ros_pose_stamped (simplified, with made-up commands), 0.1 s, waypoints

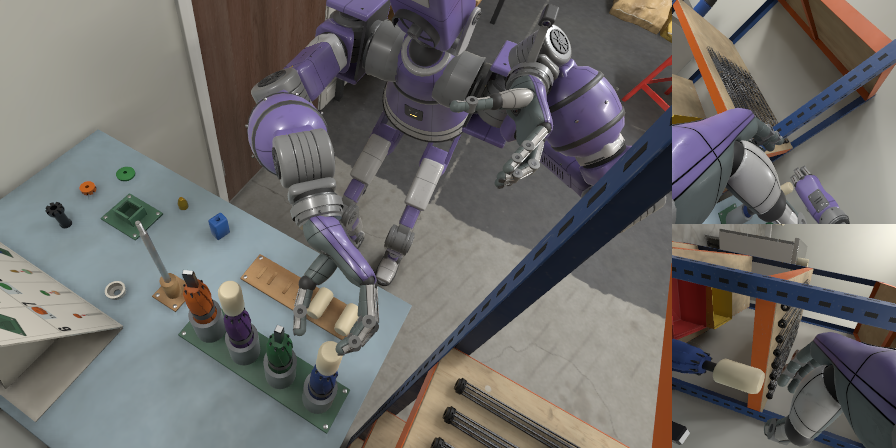R 767 115 305, 90 11 -42, -12 99 1, 40, tips 15 19 124, 21 74 125, 5 75 125, -12 75 122. L 462 179 422, 82 -56 -9, -55 -83 9, 96, tips 15 12 123, 21 -106 124, 4 -106 125, -13 -107 122. Camera 934 168 801, -53 -19 -83, -48 87 10
right_pose: {position: {x: 0.7670, y: 0.1150, z: 0.3052}, orientation: {x: -0.048, y: 0.841, z: 0.038, w: 0.538}}
right_gripper: {position: 0.0405}
right_thumb: {thumb_x: 0.0154, thumb_y: 0.0191, thumb_z: 0.1242}
right_index: {index_x: 0.0215, index_y: 0.0743, index_z: 0.1250}
right_middle: {middle_x: 0.0045, middle_y: 0.0748, middle_z: 0.1248}
right_ring: {ring_x: -0.0124, ring_y: 0.0753, ring_z: 0.1219}
left_pose: {position: {x: 0.4616, y: 0.1789, z: 0.4216}, orientation: {x: 0.714, y: -0.185, z: 0.636, w: 0.226}}
left_gripper: {position: 0.0960}
left_thumb: {thumb_x: 0.0150, thumb_y: 0.0120, thumb_z: 0.1231}
left_index: {index_x: 0.0211, index_y: -0.1056, index_z: 0.1242}
left_middle: {middle_x: 0.0040, middle_y: -0.1062, middle_z: 0.1253}
left_ring: {ring_x: -0.0126, ring_y: -0.1069, ring_z: 0.1215}

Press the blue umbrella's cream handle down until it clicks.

right_pose: {position: {x: 0.7709, y: 0.1080, z: 0.3032}, orientation: {x: -0.049, y: 0.875, z: 0.034, w: 0.480}}
right_gripper: {position: 0.0406}
right_thumb: {thumb_x: 0.0156, thumb_y: 0.0188, thumb_z: 0.1242}
right_index: {index_x: 0.0214, index_y: 0.0742, index_z: 0.1250}
right_middle: {middle_x: 0.0046, middle_y: 0.0748, middle_z: 0.1248}
right_ring: {ring_x: -0.0124, ring_y: 0.0754, ring_z: 0.1219}
left_pose: {position: {x: 0.4618, y: 0.1785, z: 0.4214}, orientation: {x: 0.714, y: -0.185, z: 0.636, w: 0.226}}
